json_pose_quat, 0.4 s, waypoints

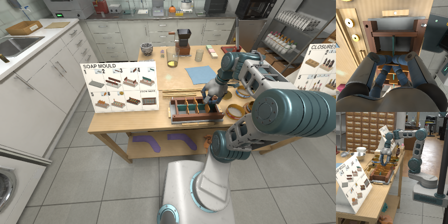R 496 7 111, 11 11 -99, -83 56 -3, 5, tips 0 -13 157, 13 0 156, 0 12 157, -13 0 156. Base. Camera 13 174 605, 59 9 -80, 15 -99 0
{"arm": {"position": [0.496, 0.007, 0.111], "rotation": [0.073, -0.467, 0.881, 0.023], "gripper": 0.005, "thumb": [0.000, -0.013, 0.157], "index": [0.013, 0.000, 0.156], "middle": [0.000, 0.012, 0.157], "ring": [-0.013, 0.000, 0.156]}, "base": [0.000, 0.000, 0.000]}

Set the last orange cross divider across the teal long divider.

{"arm": {"position": [0.496, 0.007, 0.096], "gripper": 0.000, "thumb": [0.000, -0.002, 0.151], "index": [-0.002, 0.000, 0.147], "middle": [0.001, -0.005, 0.147], "ring": [0.001, 0.000, 0.148]}}
